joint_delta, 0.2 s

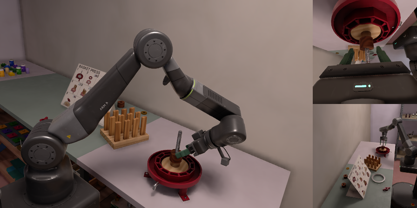R joints 43 50 67 32 96 42, 453 -277 154, 1 71 -71, -100 1 0, 70. Torso joints 452. Base. Camera -245 -596 643, 77 52 -38, 60 -80 11

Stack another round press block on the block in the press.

R497532424515542533500 B500500500
